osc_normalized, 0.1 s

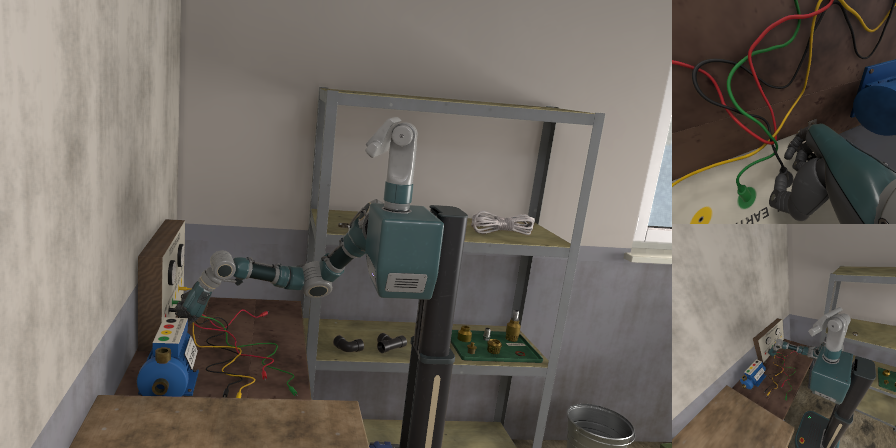R 653 -290 85, 74 -51 -43, -1 64 -77, 12, tips 18 28 106, 17 66 108, 6 43 74, -10 41 65, -21 39 60. Base. Camera 414 1512 851, -13 -96 -24, -99 11 8

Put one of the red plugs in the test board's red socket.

[-0.041, -0.005, 0.022, 0.035, -0.026, -0.073, 0.74, 0.000, 0.000, 0.000, 0.000, 0.000, 0.000, 0.000, 0.000, 0.000, 0.000, 0.000, 0.000, 0.000, 0.000, 0.000, 0.000, 0.000, 0.000]
